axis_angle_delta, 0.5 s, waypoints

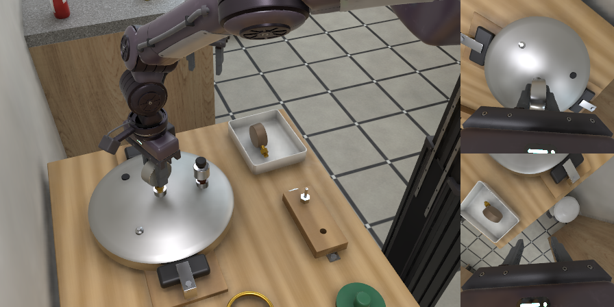R 423 -287 171, 0 0 -100, 94 -34 0, 56. L 533 5 116, 1 1 -100, 64 -77 0, 23. Base. Camera 437 628 779, -6 -71 -70, -100 8 0

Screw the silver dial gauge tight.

right position: 0.0 0.0 0.0
left position: 0.0 -0.1 0.0; rotation: 0.01 0.01 -1.00 5.2; gripper: 6.3
base: 0.0 0.0 0.0
